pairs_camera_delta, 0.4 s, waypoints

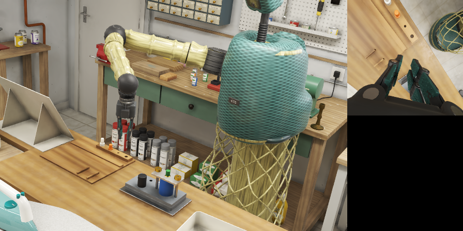R -212 79 1952, -10 91 39, 99 10 3, 23. Camera 1042, 9 -91 -39

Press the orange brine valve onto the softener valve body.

position x=-33 y=-27 z=+57 rotation rx=+2.7 ry=-23.2 rz=-10.2
